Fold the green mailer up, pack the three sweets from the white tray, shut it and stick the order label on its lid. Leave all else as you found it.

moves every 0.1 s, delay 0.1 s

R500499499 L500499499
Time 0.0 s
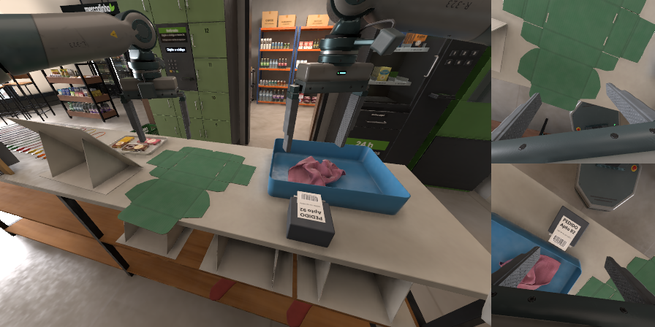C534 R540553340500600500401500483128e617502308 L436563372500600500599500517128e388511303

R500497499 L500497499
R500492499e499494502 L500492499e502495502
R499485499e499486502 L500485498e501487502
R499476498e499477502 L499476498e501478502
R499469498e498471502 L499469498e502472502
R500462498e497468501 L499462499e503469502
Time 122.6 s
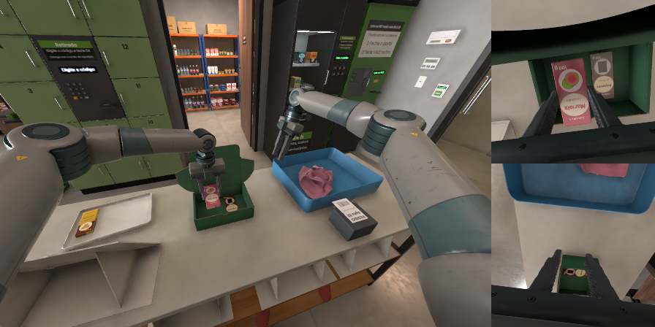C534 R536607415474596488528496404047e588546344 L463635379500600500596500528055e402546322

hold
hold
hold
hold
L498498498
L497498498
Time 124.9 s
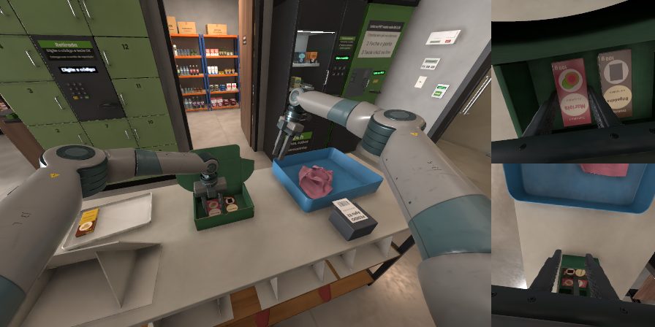C534 R536607415474596488528496404047e588546344 L463659379500600500596500527055e404559325

hold
hold
hold
L500486498
L500464498
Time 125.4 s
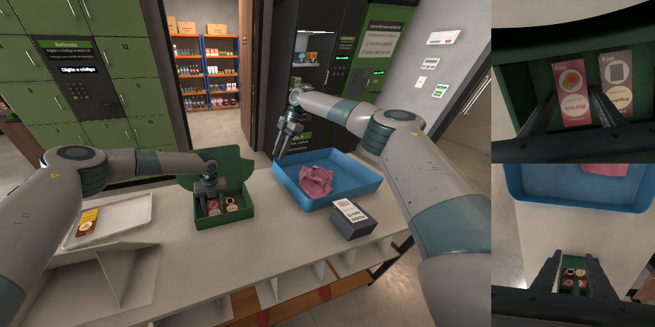C534 R536607415474596488528496404047e588546344 L463658379500600500596500527066e404559324

L498443498500500500504e495467496
L494433497
L482439493500499500500
L465455488500498500500
L448473482
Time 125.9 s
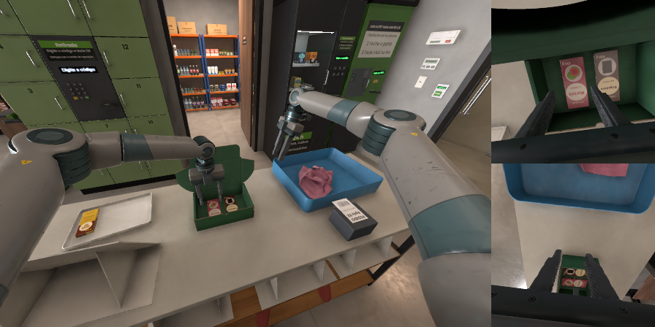C534 R536607415473596488528496404047e588546344 L457637377500600500596500528070e398547321

L434486478500497500500e447490472
L427493476500497500500e444494468
L425496475499497500500e445495465
L424497477499497500500
L423497481499497500500
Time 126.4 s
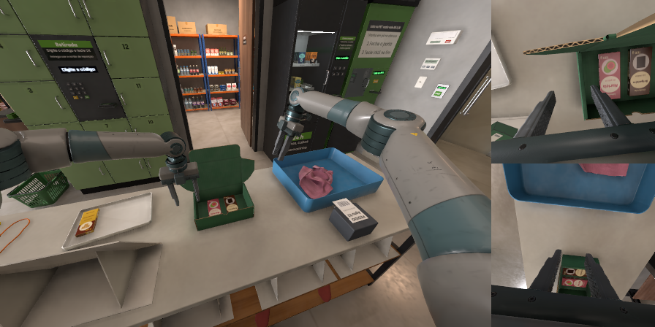C534 R537607415474596488528496404047e588546344 L430634369500600500595500532070e378543309

L422499485499497500500
L421499489500497500500e460506466
L420499492500497500503e464504466
L420499494500497501500
L421499495500497501500
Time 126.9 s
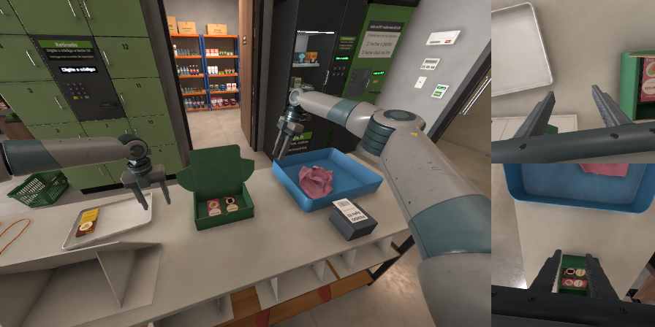C534 R537607415474596488528496404047e589546344 L404634366501600500594499535073e361545295

L421499495500497501500
L421499495500497500500e478510475
L420499495500497500500e482507478
L420500495500497500500
L421502496500497501500
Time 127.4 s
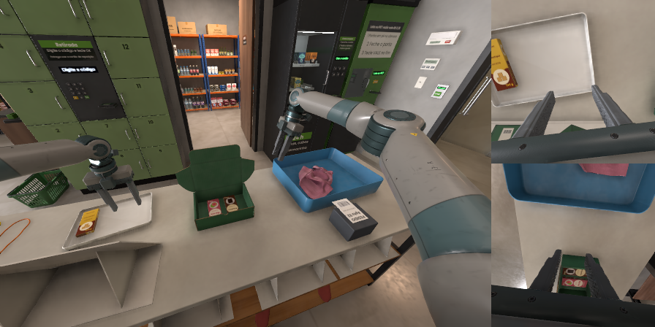C534 R537607415474596488528496404047e589546344 L374634365501600500592499538073e352547284

L421505496500497501500
L422509497500497501500
L422513497500497501500e498517499
L423515498501497501500e502516507
L431515498501497501503
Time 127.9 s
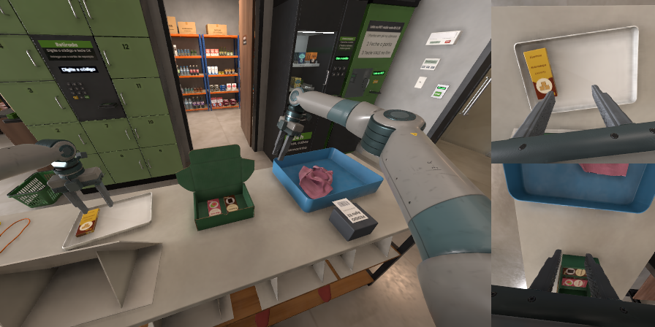C534 R537607415474596488528496404047e589546344 L344638365501600499591499542073e349553281

L445511499
L464507499
L481503499
hold
hold
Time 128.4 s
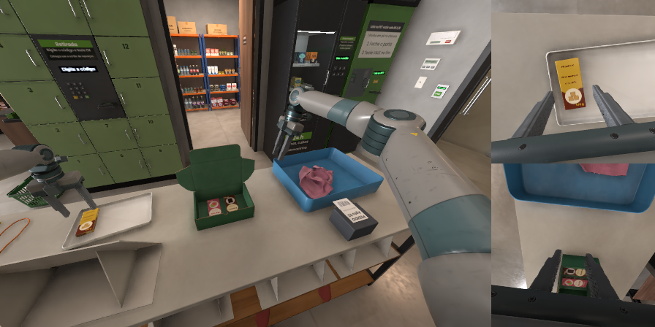C534 R537606415474596488528496404047e589546344 L330641364501600500590499544076e350556283

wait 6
L502498499
L503498500
hold
hold
hold
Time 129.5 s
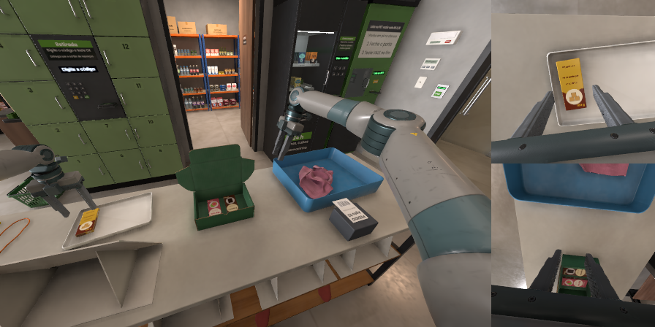C534 R537606415474596488528496404047e589546344 L330641365500600500590500544076e350556283

hold
L501517498500499500492
L501534497
L501545497
L501543498
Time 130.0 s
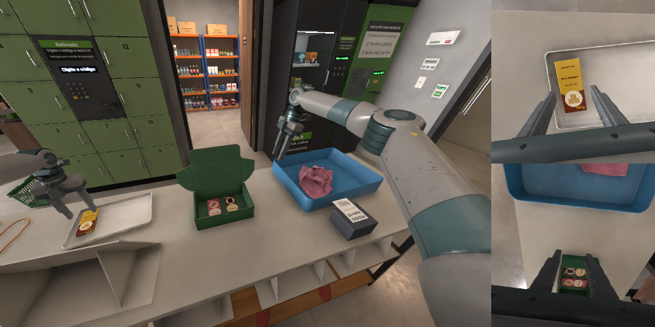C534 R537606415474596488528496404047e589546344 L330649365500600500590500544068e350560284

L501532498
L501521498
hold
hold
hold
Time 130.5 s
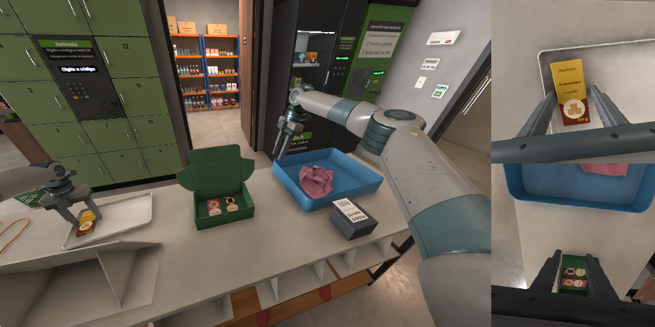C534 R537606415474596488528496404047e589546344 L330658364500600500590500544068e351565285

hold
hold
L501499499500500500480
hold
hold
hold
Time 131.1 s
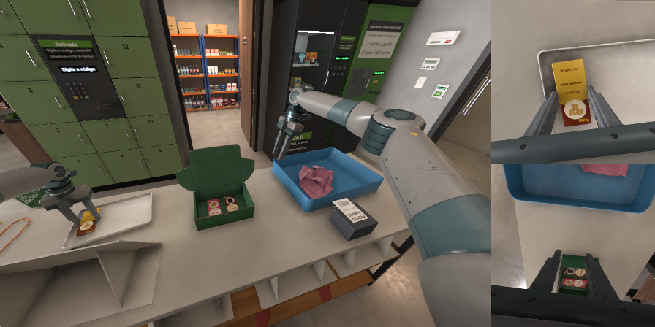C534 R537606415474596488528496404047e589546344 L330658364500600500590500544055e351565285

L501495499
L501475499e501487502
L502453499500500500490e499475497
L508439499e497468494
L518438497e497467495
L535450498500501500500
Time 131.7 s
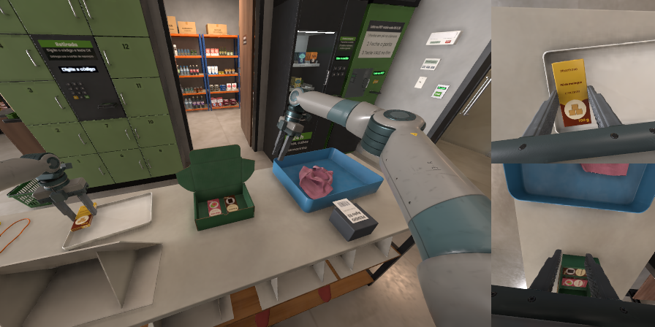C534 R537607415474596488528496404047e589546344 L331644364500600500590500544055e350558282

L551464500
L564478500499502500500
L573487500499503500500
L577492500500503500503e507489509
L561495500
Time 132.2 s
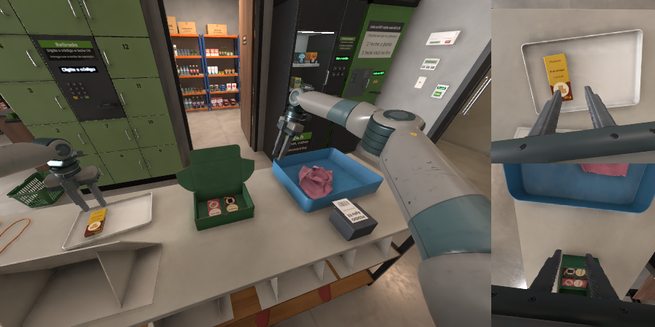C534 R537607415474596488528495404047e589546344 L353635365499600500591501542048e349550280

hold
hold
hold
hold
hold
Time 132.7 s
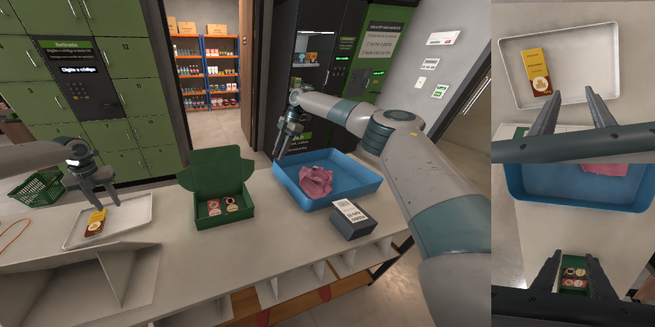C534 R537607415474596488528496404047e589546344 L363635365500600500591500541048e350549281

L479505499500499500513
L456511499500498500525
L435518498500497500500
L430520498500497500500e501519505
L444516497500497500500
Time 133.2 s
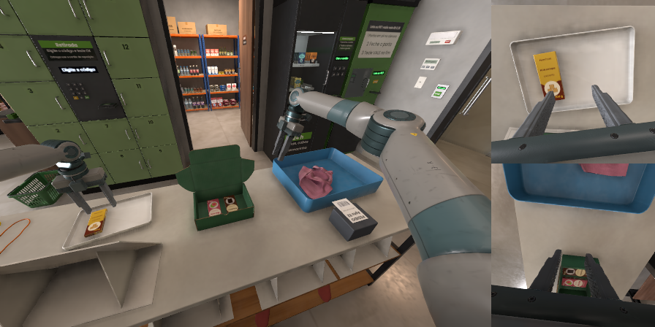C534 R537607415474596488528496404047e589546344 L348639365500600500590500543073e349553281

L464509498
L483503498
hold
hold
hold
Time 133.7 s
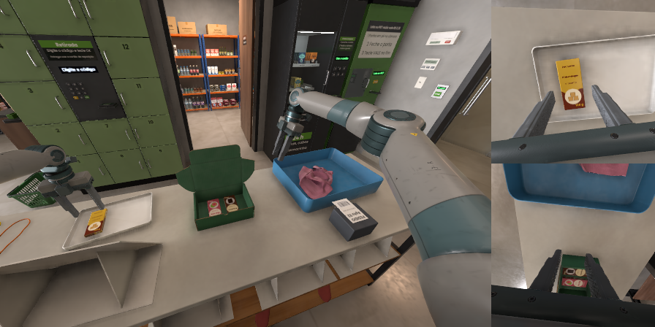C534 R537607415474596488528496404047e589546344 L338642365500600500589500545073e349555281

hold
hold
L500517498500501500497
L500534497
L500545497
L500543498
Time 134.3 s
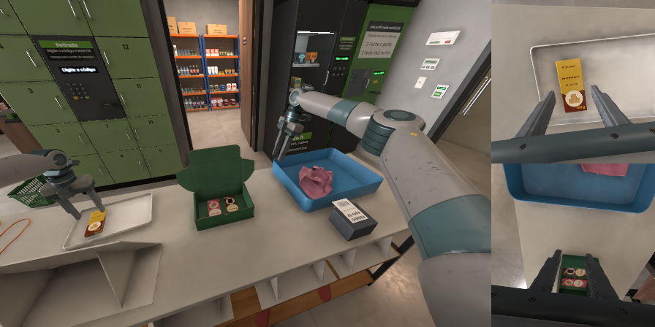C534 R537607415474596488528496404047e589546344 L338651364500600499590500544070e350559282

L501532499
L502521498
hold
L501504498
hold
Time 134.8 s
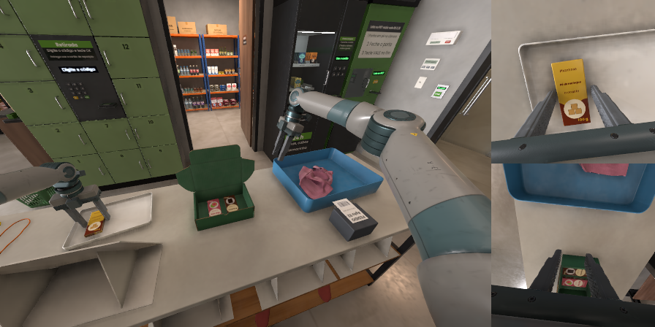C534 R537607415474596488528496404047e589546344 L338658364500600500590500544070e350564283

hold
hold
hold
L501499499500500500478
hold
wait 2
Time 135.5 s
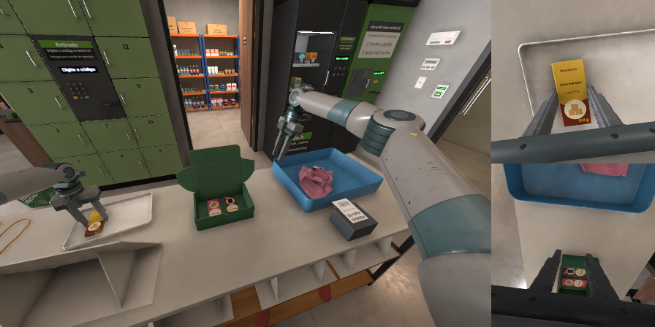C534 R537607415474596488528496404047e589546344 L338658364500600500590500544055e350564283

L501486499e501492504
L501464499e500481499
L505445500500500500490e499472496
L513436500500501500500e499469496
L527443501
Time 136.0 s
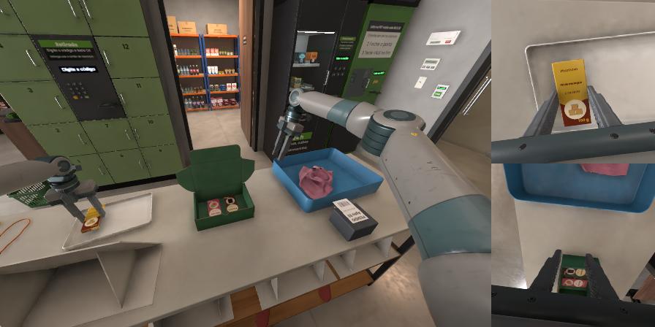C534 R537607415474596488528496404047e589546344 L339647364500600500590500544055e349557281

L543457502500502500500
L558472504
L569483504500503500500e509487512
L575489505500503500500e513487517
L579493503500503500500
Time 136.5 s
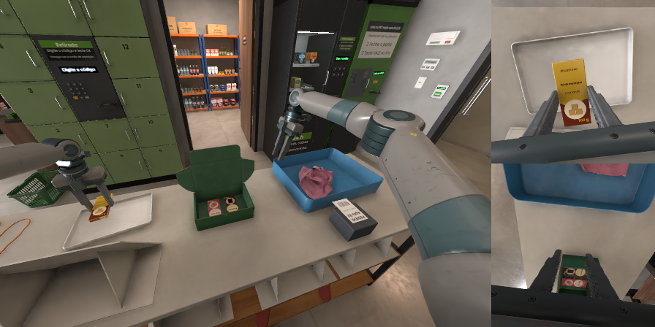C534 R537607415474596488528495404047e589546344 L359635366500600500591500541055e350550282

L580495502500503500500
L581497500500503499500
L581497500500503499500e522495528
L580498500500503499500e525494530
L580498500500503499500e529493533
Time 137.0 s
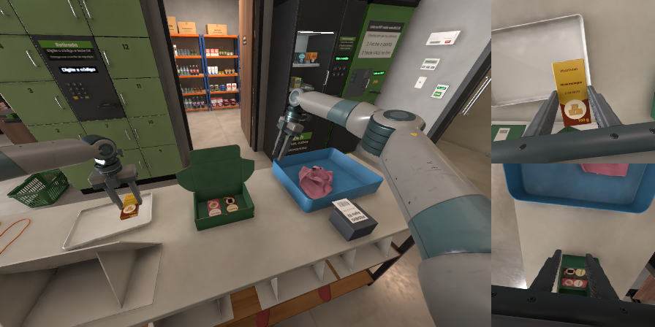C534 R537607415474596488528496404047e589546344 L389634367499600500592500538055e357546290

L581498500500503499500e531493533
L580498501500503500500
L580499502500503500500
L579499505500503500500
L579500509500503499500e547500539
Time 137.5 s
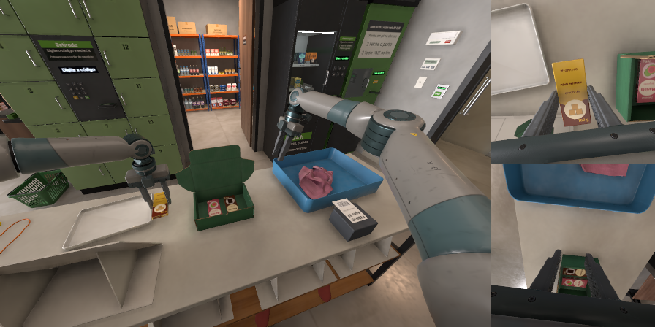C534 R537607415474596488528496404047e588546344 L418634368499600500594501534055e369544302

L578500513500503499500e552502540
L578500517500503499500e557503540
L577500520500503500500e561506539
L577499521500503500500e565506537
L576499522501503500500e566509534
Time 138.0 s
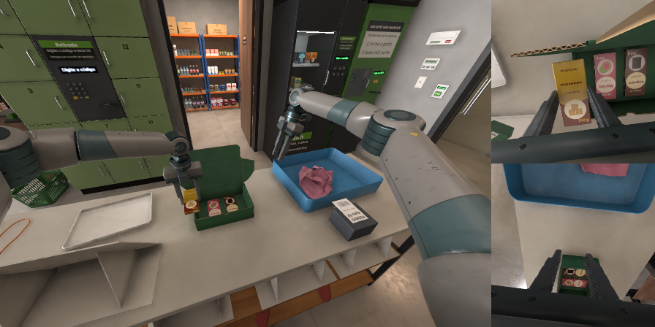C534 R536607415474596488528496404047e588546344 L447635374499600499595501531055e389544316

L576500522501503499500e569508531
L568500520e562511525
L553500515501502499500e550508518
L534499510e534509512
Le518505506
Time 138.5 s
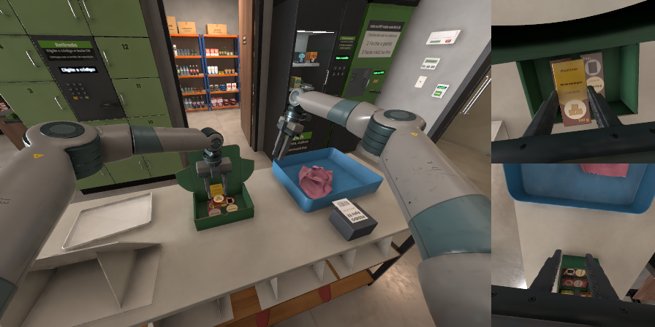C534 R536607415474596488528496404047e588546344 L471635381500600499596500528055e410546325

hold
L502499499
hold
hold
hold
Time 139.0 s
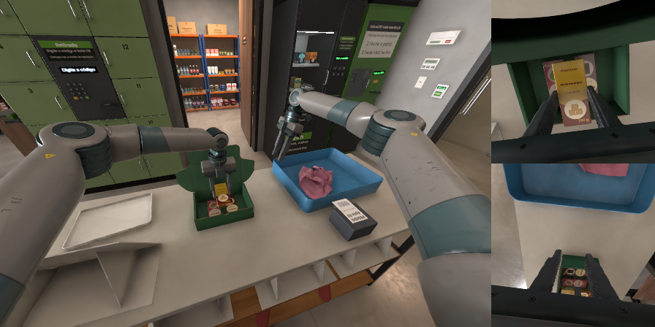C534 R536607415474596488528496404047e588546344 L473635382500600500596500528055e412547326

hold
hold
L497499498
L496499498
hold
hold
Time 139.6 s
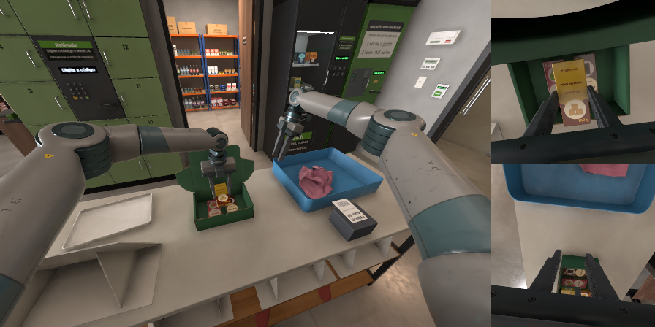C534 R536607415474596488528496404047e588546344 L473635382500600500596500528055e411547325

hold
hold
L500521499
L499542499
L499555499
L499552500e510534506
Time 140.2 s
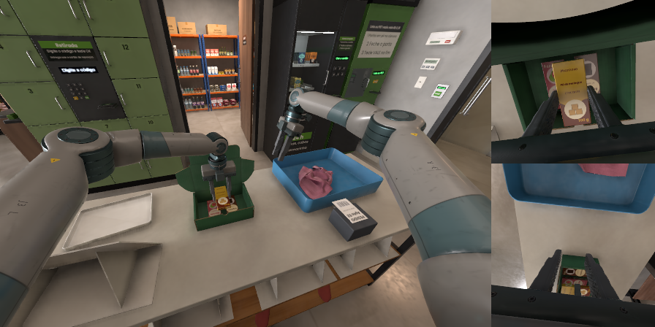C534 R536607415474596488528496404047e588546344 L472645382500600500596500528055e412553326

L499539499
L500525498
L499513498
hold
hold
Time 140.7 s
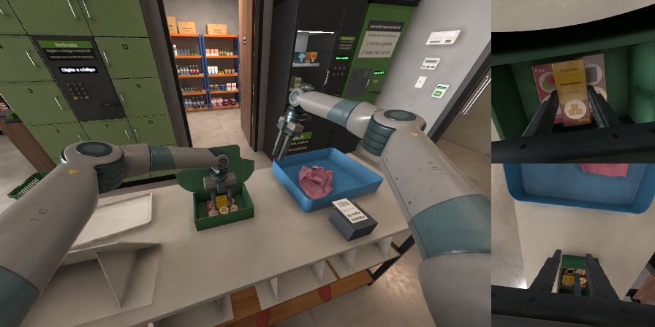C534 R536607415474596488528496404047e588546344 L473655382500600500596500528055e413559327

hold
L499501499500500500511
hold
hold
hold
L500494499
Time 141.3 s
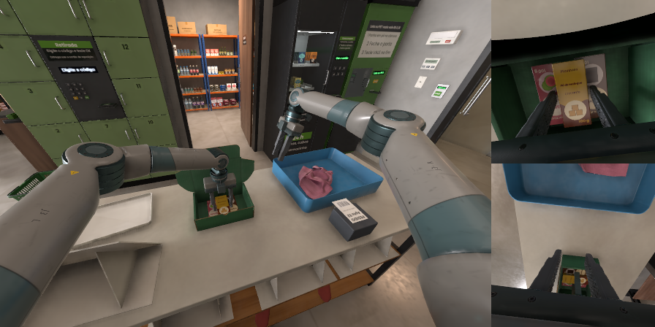C534 R536607415474596488528496404047e588546344 L472656382500600500596500528066e413559327

L499475499
L499452499500501500503
L495435497500505500500e492464495
L489428493500511500496e486460492
L479428488500522500500e477460488
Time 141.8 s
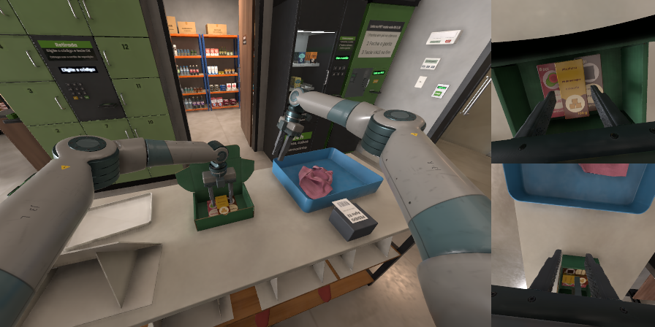C534 R536607415474596488528496404047e588546344 L472643382500600500597500526068e411550325

R498498498 L469431484499532499496e468465484
R490498499 L461434482499540499500e461469480
R481497499 L456436481499544499496e459474478
R474496499 L451440483499546499500e459478477
R470496499 L447443486499547499496e461482477
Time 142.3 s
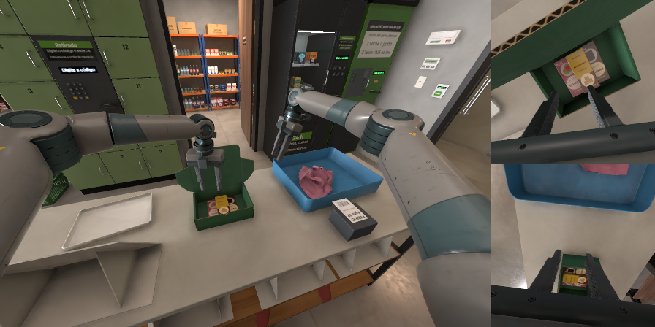C534 R533606415474596488528495404047e585546345 L458615376501600500597499476056e396537318

R470495500 L443448491498548499500e464486477
R469496500 L441453497498548499496
R469496500 L444463509499548499500
R469496500 L450473524499547499496
R469496500 L459487542499547499500
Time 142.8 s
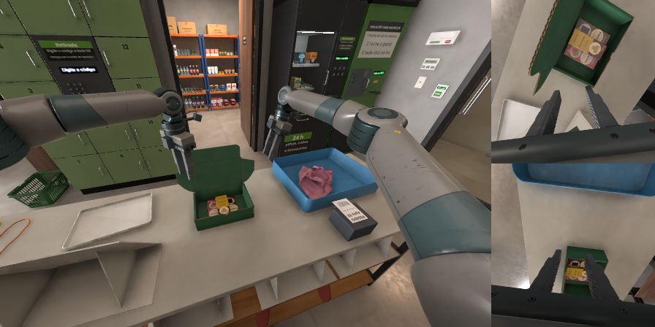C534 R522605416474596488528495404047e577545347 L438599377502600497565497424044e384533311

R471496500 L468497553499545499500e535515524
R478497499 L479503545500534500500
R487497499 L488503529500521500500
L495501512501510501500
hold
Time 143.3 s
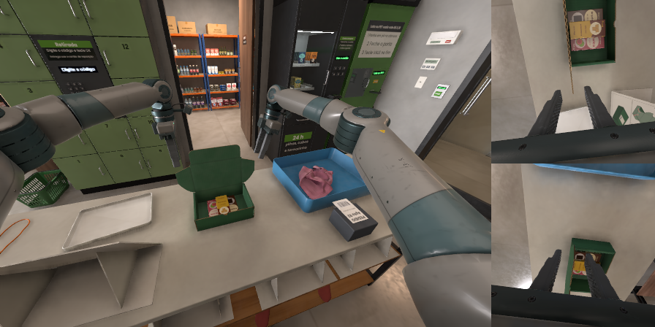C534 R514605416474596488528495404047e571545347 L429599391502600495530494405044e393537316

hold
hold
hold
hold
hold
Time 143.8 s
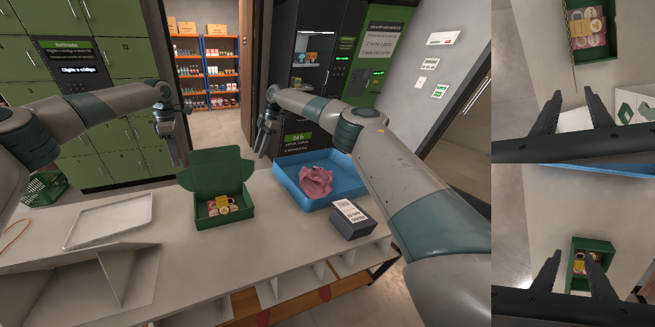C534 R513604416474596488528496404047e571545348 L429599392501600495528495404044e393537317

L501499498
hold
hold
L501499499
hold
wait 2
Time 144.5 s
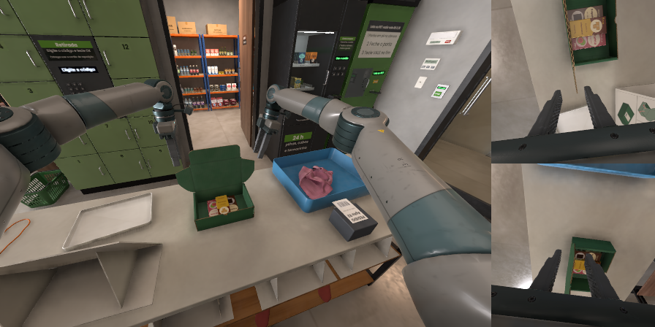C534 R513604416474596488528496404047e571545348 L429599392501600496528495404044e394537317

R496518494500501500495 L501517497500500500496
R491535491500501500491 L501534495500501500487
R489548489e503523502 L501546495
R488549490500501500493e501524502 L501545496
R490541491 L501533497
